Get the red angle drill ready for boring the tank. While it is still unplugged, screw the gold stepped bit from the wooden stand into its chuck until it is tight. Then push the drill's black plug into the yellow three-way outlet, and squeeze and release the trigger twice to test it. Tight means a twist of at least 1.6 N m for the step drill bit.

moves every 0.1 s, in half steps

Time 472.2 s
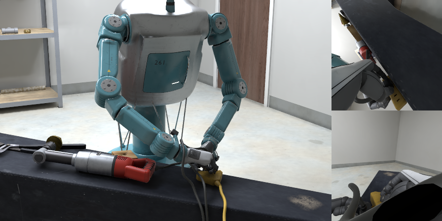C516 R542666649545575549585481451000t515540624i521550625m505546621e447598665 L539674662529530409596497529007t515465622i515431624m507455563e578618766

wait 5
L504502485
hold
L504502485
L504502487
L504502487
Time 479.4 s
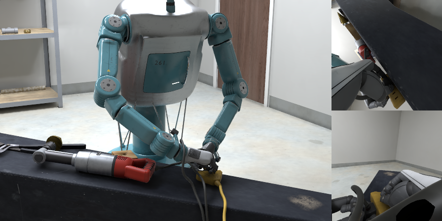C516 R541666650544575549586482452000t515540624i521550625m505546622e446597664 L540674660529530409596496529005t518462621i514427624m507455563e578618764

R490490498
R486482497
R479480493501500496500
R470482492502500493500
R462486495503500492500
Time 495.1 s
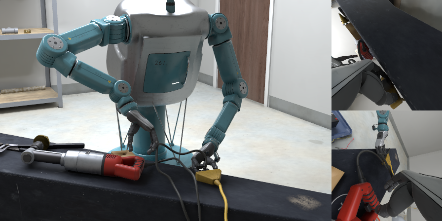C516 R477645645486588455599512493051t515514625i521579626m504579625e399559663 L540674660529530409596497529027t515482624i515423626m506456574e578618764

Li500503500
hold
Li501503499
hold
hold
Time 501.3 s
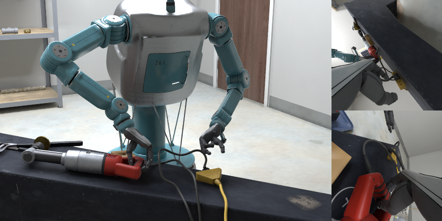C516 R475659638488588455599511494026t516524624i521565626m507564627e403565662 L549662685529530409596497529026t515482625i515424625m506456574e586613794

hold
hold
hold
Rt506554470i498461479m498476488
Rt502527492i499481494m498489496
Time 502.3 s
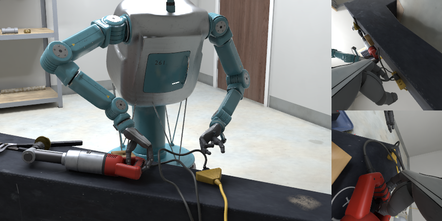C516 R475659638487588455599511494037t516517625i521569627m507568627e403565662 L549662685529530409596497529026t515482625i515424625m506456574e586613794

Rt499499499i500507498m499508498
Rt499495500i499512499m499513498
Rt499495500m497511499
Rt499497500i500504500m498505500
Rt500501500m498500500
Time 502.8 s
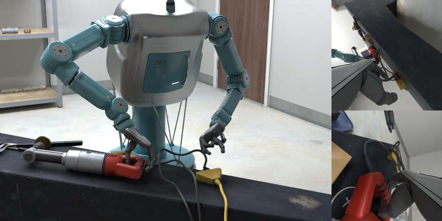C516 R475659638488588455599511494054t515512624i521581625m505581625e403565662 L549662685529530409596497529026t515482625i515424625m506456574e586613794

hold
Ri500499500
Rm500499500
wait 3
Rt500504500i500496500m500496500
Rt500505500i500495500m500495500
Ri500495500m500495500
Rt500499500i500495500m500495500
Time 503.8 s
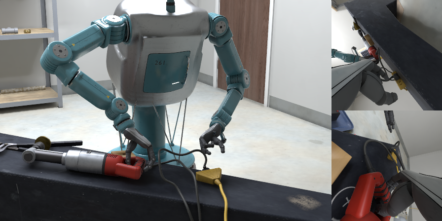C516 R475659638487588455599511494044t516517624i521575625m504575625e403565662 L549662685529530409596497529026t515482625i515424625m506456574e586613794

Ri500495500m500495500
Ri500495500m500495500
Ri500495500m500495500
Ri500495500m500495500
Ri500501500m500495500
Rt501517498i500490497m500495498
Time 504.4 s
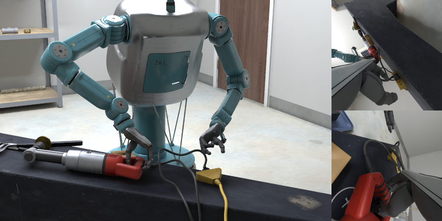C516 R476659638488588455599511494038t515515624i521569626m504567626e403565662 L549662685529530409596497529026t515482625i515424625m506456574e586613794

Rt503539488i499476491m500488494
Rt506555474i499464483m501481490
Ri498463481m501480490
Rt506549473i499460480m501477490
hold
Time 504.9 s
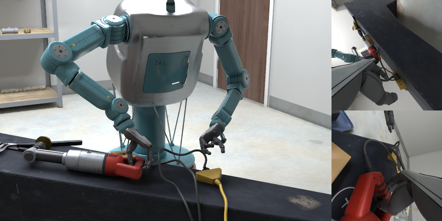C516 R476659638488588455599511494026t516525623i521566625m506566625e403566662 L549662685529530409596497529026t515482625i515424625m506456574e586613794

hold
Rt506550472
hold
hold
hold
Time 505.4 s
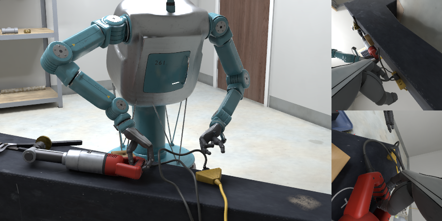C516 R476659638488588455599511494026t517524624i521565625m509565625e403566662 L549662685529530409596497529026t515482625i515424625m506456574e586613794

hold
R500500500500500500500
hold
hold
hold
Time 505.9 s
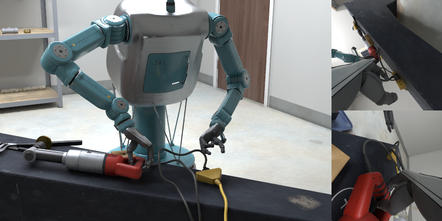C516 R476659638488588455599511493026t517524624i522565625m509565625e403566662 L549662685529530409596497529026t515482625i515424625m506456574e586613794

R500500500500500500500
hold
hold
hold
Rt505547477i498467484
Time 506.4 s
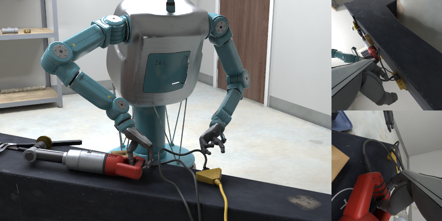C516 R476659638487588455599511493026t517524624i522565625m509564625e403566662 L549662685529530409596497529026t515482625i515424625m506456574e586613794

Rt501521494i499485495m498492497
Rt500499500i499500500m500501500
Rt500499500i500501500
Rt500499500i500501500m501501500
Rt500502499i500501499m501501499
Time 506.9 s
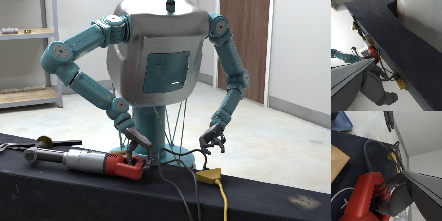C516 R476659638487588455599511493036t517517625i522569626m509568626e403566662 L549662685529530409596497529026t515482625i515424625m506456574e586613794

Rt500500499i499502499m501503499
Rt499497499i499509499m499509499
Rt498495500i499513500m497511500
Ri499508500m498508500
Rt499499500i500502500
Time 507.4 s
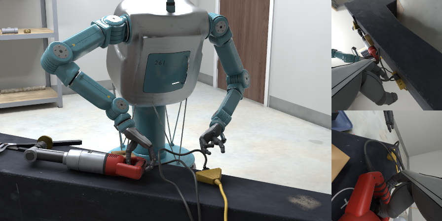C516 R476659638488588455599511493052t516513624i521581625m507579625e403566662 L549662685529530409596497529026t515482625i515424625m506456574e586613794

Rt499501500m497500500
hold
hold
hold
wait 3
R497498503501500501500
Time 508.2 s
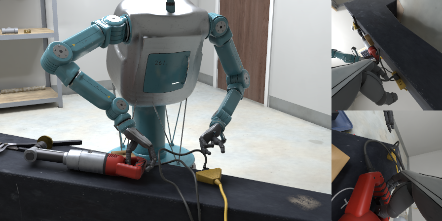C516 R476659638488588455599511493051t515514624i521580625m504579625e403566662 L549662685529530409596497529026t515482625i515424625m506456574e586613794

R494496506501500504500
R497486508
R503478514
R504470516
R505464517
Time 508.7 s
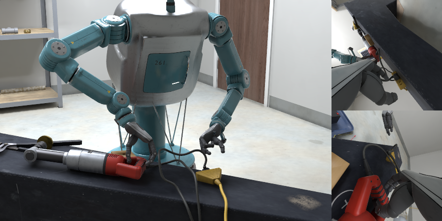C516 R476654641486588455599512494051t515514624i521580625m504579625e402563662 L549662685529530409596497529026t515482625i515424625m506456574e586613794

R504462518
R504462518
R501466518
R500470517
R498482510
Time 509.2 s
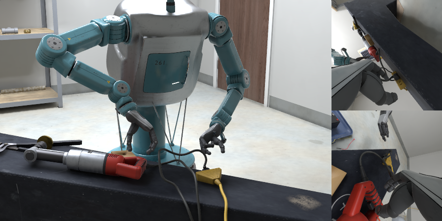C516 R476645646486588455599512494051t515514624i521580625m504579625e398560664 L549662685529530409596497529026t515482625i515424625m506456574e586613794

hold
hold
hold
R500496500 L500496500
R500486500e494496511 L500486500499500499500e489492505
R501470499499500499500e488490520 L501472499e486478508
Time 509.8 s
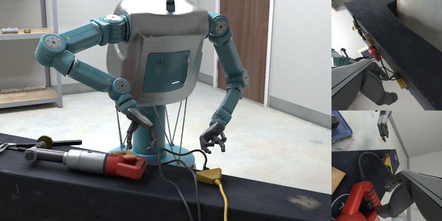C516 R476642646486588455599512494051t515514624i521580625m504579625e397559665 L549660685529529409596496529026t515482625i515424625m506456574e585613795

R499458499e487480527 L500458500e486466508
R499450499e487474527 L500448500e487460510
R500446500e490468524 L499446499500500500500e489458508
R500448500e493466521 L500450500e491458506
R500454500e495466518 L500456500e496458501
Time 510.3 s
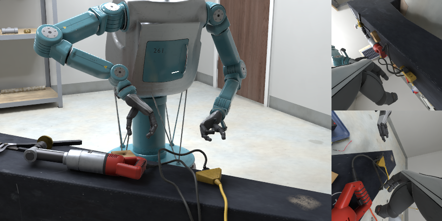C516 R476630646486588455599512493051t515514624i521580625m504579625e394552671 L549648685529529409596496529026t515482625i515424625m506456574e582602797

R500458500e497468517 L500458500e499458501
R500458500e498468516 L500456500e497458500
R500458500e498468516 L500458500e496458501
R500458500e498468516 L499460501e496458501
R501460501e500468514 L500460500e497458500
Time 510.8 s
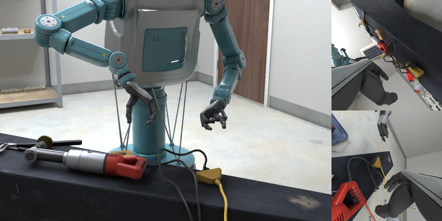C516 R476618646487588455599512494051t515514624i521580625m504579625e393543676 L549636685529529409596496529026t515482625i515424625m506456574e581591797

R500460500e500468514 L500460500e497456500
R500458500e498470516 L499460501e497456500
R500460500e500472517 L499460501e497456500
R500466500e500474517 L500464500e496456499
R500474500e503478517 L500474500e493458496
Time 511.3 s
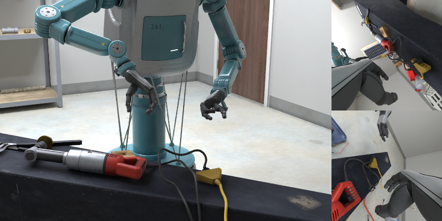C516 R476608646486588455599512493051t515514624i521580625m504579625e393535680 L549626685529529409596496529026t515482625i515424625m506456574e580580797

R499486501501500501500e501492516 L499486501501500501500e492472497
Re501504510
R500502500
hold
hold
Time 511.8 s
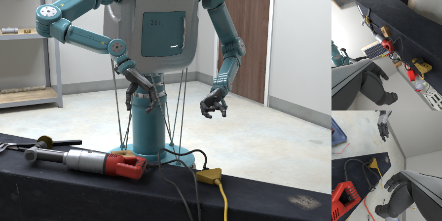C516 R476607646486588456599513494051t515514624i521580625m504579625e393535682 L549625685529530409596497529026t515482625i515424625m506456574e579576797

hold
hold
hold
hold
hold
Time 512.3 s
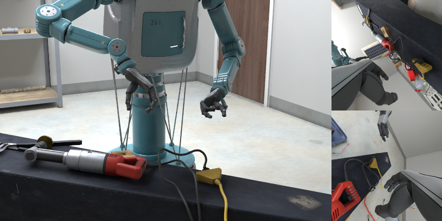C516 R476607646486588456599513494051t515514624i521580625m504579625e393535682 L549625685529530409596497529026t515482625i515424625m506456574e579576797

hold
hold
hold
hold
hold
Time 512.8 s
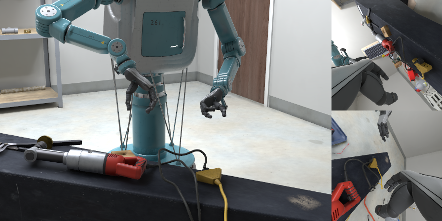C516 R476607646486588455599513494051t515514624i521580625m504579625e393535682 L549625685529530409596497529026t515482625i515424625m506456574e579576797

done
